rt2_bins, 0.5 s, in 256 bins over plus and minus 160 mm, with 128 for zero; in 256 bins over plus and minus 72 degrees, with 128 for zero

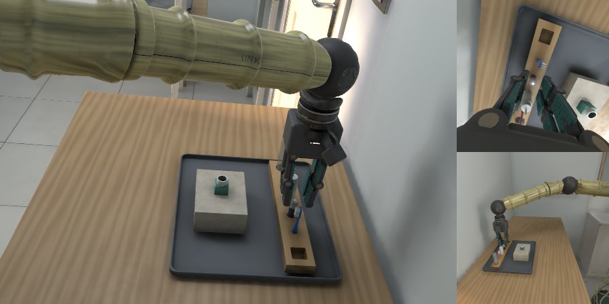R 957 144 83, -1 0 -100, -98 -18 1, 26. Base. Camera 885 -496 582, -7 82 -57, 98 15 10

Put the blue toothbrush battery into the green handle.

0 128 128 118 128 128 128 195 128 128 128
